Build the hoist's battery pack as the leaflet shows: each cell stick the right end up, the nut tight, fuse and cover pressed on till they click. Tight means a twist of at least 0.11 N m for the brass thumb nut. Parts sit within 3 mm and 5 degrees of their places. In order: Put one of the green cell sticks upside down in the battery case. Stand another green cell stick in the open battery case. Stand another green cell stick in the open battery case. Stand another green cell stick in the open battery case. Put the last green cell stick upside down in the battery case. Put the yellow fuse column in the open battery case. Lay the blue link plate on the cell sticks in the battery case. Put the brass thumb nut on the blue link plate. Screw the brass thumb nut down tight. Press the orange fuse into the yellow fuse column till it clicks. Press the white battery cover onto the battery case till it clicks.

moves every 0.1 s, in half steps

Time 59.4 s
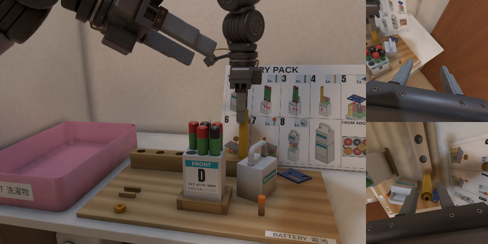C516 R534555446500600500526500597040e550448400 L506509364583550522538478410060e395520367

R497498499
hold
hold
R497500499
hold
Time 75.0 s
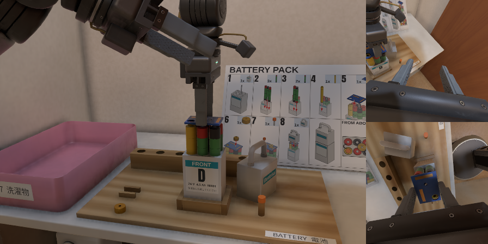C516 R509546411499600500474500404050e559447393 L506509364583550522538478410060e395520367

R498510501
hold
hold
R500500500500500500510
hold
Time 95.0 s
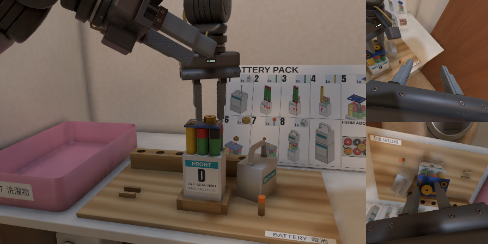C516 R511544410500600500401500487033e563452389 L506509364583550522538478410060e395520367

R500502500500426500500
R500502500500388500500e500484504
R500500500500376500500
R498498501500372500500
R498500501500374500500
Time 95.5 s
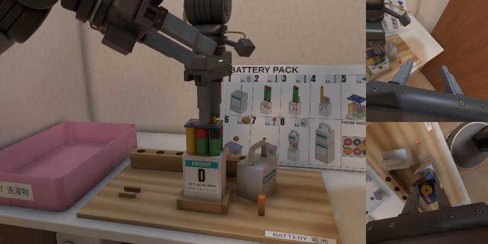C516 R511545410500600500455500411033e562450390 L506509364583550522538478410060e395520367

R500500500500372500500e499488503
R500500500500372500500 Le499500498
R500500500500372500500
R499500498500374500500e496484506
R500498500500372500500 Le500500500
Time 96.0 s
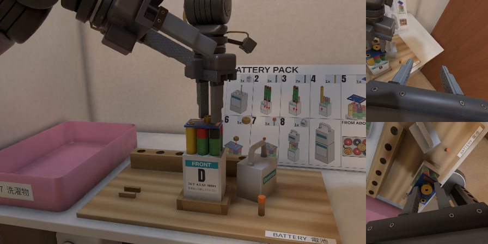C516 R511545410500600500561500421033e561447392 L506509364583550522538478410060e395520367

R500498500500372500500
R500498500500374500500
R499500498500374500500
R500500500501374502500e495484504
R500500500501372502500
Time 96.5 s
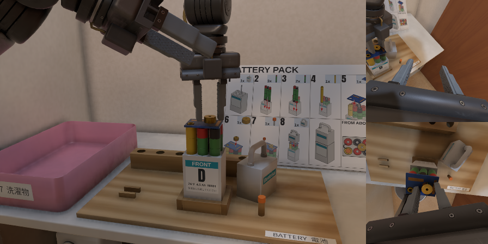C516 R512545410500600500598500520033e560443393 L506509364583550522538478410060e395520367

R500500500500372500500
R500500500500374500500
R498498501500372500500e490486507
R500500500500372500500
R500500500500372500500
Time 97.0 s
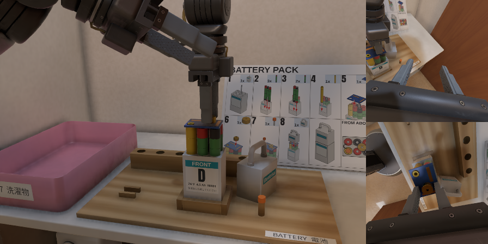C516 R511545410500600500525500597033e558440395 L506509364583550522538478410060e395520367

R500500500501374502500e503504496
R500498500501372502500
R501500497500374500500
R500500500500400500500
R498500501500446500500
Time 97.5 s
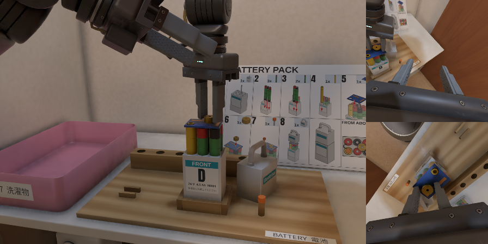C516 R512545410500600500432500574033e558439395 L506509364583550522538478410060e395520367

hold
hold
hold
hold
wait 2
R500502500
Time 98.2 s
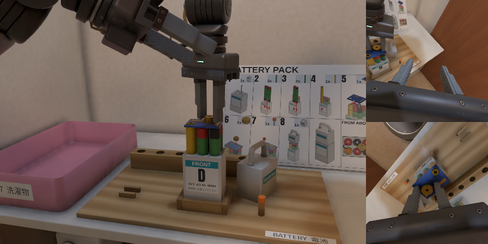C516 R511545410500600500431500572033e558439395 L506509364583550522538478410060e395520367

hold
hold
hold
R500498500500500500494
hold
hold
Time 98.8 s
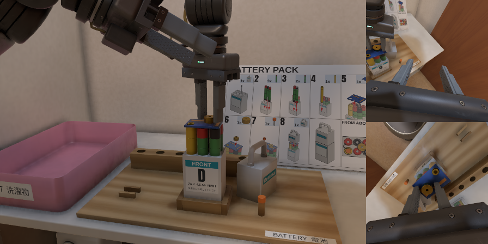C516 R512545410500600500431500573029e558439395 L506509364583550522538478410060e395520367

R500500500500500500494
hold
R500500500500500500494
hold
R500500500500500500494
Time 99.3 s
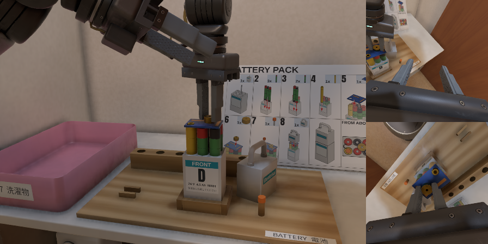C516 R511545410499600500431500573023e558439395 L506509364583550522538478410060e395520367

R499500498500526500500
R499500498500574500500e504504498
R500500500500610500500
R500500500500624500500
R499500498500626500500
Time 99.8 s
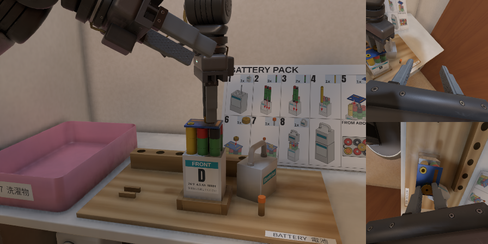C516 R511545410500600500500500600023e559441394 L506509364583550522538478410060e395520367

R499500498500630500500
R500500500500628500500e505514496
R500500500498628501500
R499500498500626500500
R499500498500628500500e503510496
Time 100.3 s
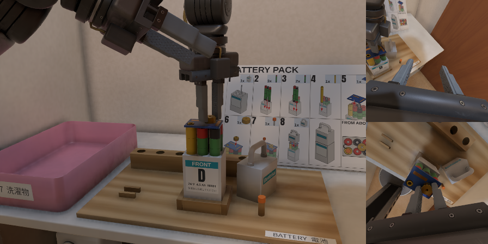C516 R511545410500600500590500543023e561445392 L506509364583550522538478410060e395521366

R500500500500626500500
R500500500500626500500
R499500498500626500500
R500500500500626500500e505512496
R500500500498628501500
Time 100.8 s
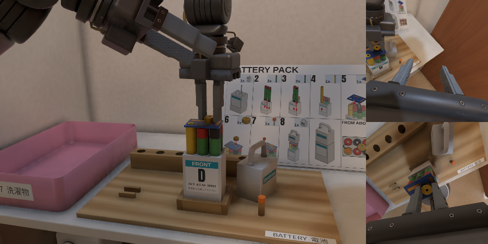C516 R511545410500600500579500438023e562448391 L506509364583550522538478410060e395520367

R500500500500628500500
R499500498500628500500e503508496
R499500498500628500500
R500500500500628500500
R500500500500628500500e503508496
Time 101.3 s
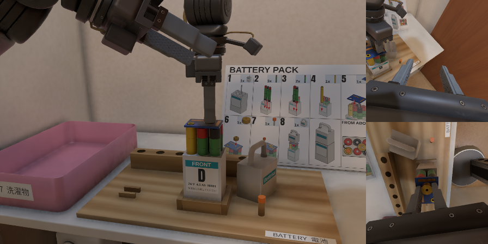C516 R511545410500600500478500402023e563451390 L506509364583550522538478410060e395521367

R500500500500628500500e499492503
R499500498500626500500
R499500498500628500500
R500500500500628500500e503508496
R500500500500602500500
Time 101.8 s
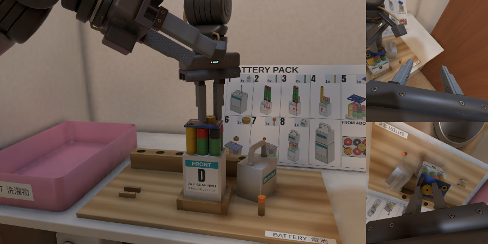C516 R512545410500600500403500476023e563452390 L506509364583550522538478410060e395521367

R499500498500554500500
hold
hold
hold
R500500500500500500510
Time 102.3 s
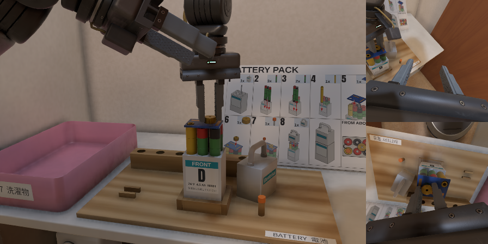C516 R511545410500600500401500489023e563452390 L506509364583550522538478410060e395520367

hold
hold
hold
R500500500500492500500
R498500501500450500500
